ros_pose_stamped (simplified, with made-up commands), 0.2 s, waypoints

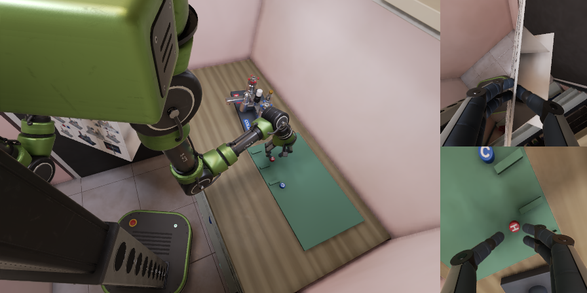R 331 -604 907, 0 1 -100, 1 100 1, 30, tips 0 -24 146, 12 23 147, -12 23 147. L 406 223 1072, -4 29 -96, 94 -32 -13, 0, tips 0 7 144, 12 -6 146, -12 -7 146. Base. Camera -175 -321 1671, 56 -4 -82, 5 -100 8
right_pose: {position: {x: 0.3310, y: -0.6036, z: 0.9067}, orientation: {x: 0.003, y: 1.000, z: 0.003, w: 0.002}}
right_gripper: {position: 0.0299}
right_thumb: {thumb_x: 0.0000, thumb_y: -0.0243, thumb_z: 0.1456}
right_index: {index_x: 0.0115, index_y: 0.0227, index_z: 0.1468}
right_middle: {middle_x: -0.0115, middle_y: 0.0228, middle_z: 0.1469}
left_pose: {position: {x: 0.4057, y: 0.2231, z: 1.0722}, orientation: {x: -0.811, y: -0.567, z: -0.068, w: 0.129}}
left_gripper: {position: 0.0000}
left_thumb: {thumb_x: 0.0000, thumb_y: 0.0073, thumb_z: 0.1445}
left_index: {index_x: 0.0115, index_y: -0.0061, index_z: 0.1457}
left_middle: {middle_x: -0.0115, middle_y: -0.0068, middle_z: 0.1458}
base: {forward: 0.0000, left: 0.0000, turn_left: 0.000}

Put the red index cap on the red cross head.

right_pose: {position: {x: 0.3298, y: -0.6034, z: 0.8924}, orientation: {x: -0.002, y: 1.000, z: 0.001, w: -0.002}}
right_thumb: {thumb_x: 0.0000, thumb_y: -0.0247, thumb_z: 0.1456}
right_index: {index_x: 0.0115, index_y: 0.0228, index_z: 0.1468}
right_middle: {middle_x: -0.0115, middle_y: 0.0229, middle_z: 0.1468}
left_pose: {position: {x: 0.4057, y: 0.2229, z: 1.0732}, orientation: {x: -0.811, y: -0.567, z: -0.068, w: 0.128}}
left_thumb: {thumb_x: 0.0000, thumb_y: -0.0173, thumb_z: 0.1299}
left_index: {index_x: 0.0115, index_y: 0.0169, index_z: 0.1326}
left_middle: {middle_x: -0.0115, middle_y: 0.0166, middle_z: 0.1324}
base: {forward: 0.0000, left: -0.0001, turn_left: 0.000}
